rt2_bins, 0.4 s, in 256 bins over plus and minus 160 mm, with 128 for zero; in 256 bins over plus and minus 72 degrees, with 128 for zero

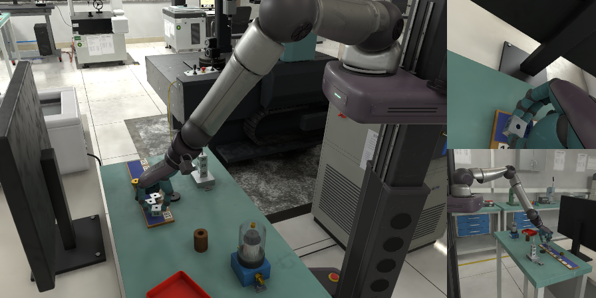R 606 132 897, 0 0 -100, 100 7 0, 20, tips 16 29 124, 23 64 125, 6 64 125, -10 40 63, -21 39 57. Base. Camera 455 854 1455, -3 -88 -47, -100 3 1

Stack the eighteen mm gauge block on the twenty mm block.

0 107 89 185 128 128 138 242 127 128 129 128 127 129 128 127 129 128 128 125 128 129 125 128 128 128
